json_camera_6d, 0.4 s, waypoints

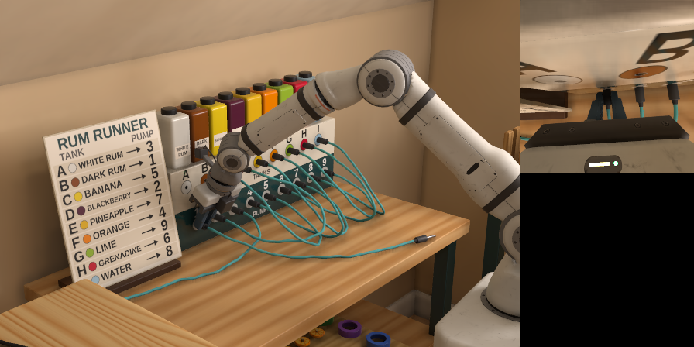R -134 113 1842, -36 71 61, 68 -25 69, 14. Base. Camera 799, -1 -94 -34
{"arm": {"position": [-0.134, 0.113, 1.842], "rotation": [-0.645, -0.657, 0.389, 0.676, -0.254, 0.692], "gripper": 0.014}, "base": [0.000, 0.000, 0.000]}

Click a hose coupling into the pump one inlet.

{"arm": {"position": [-0.134, 0.112, 1.842], "rotation": [-0.643, -0.659, 0.390, 0.678, -0.253, 0.691], "gripper": 0.029}, "base": [0.000, 0.000, 0.000]}
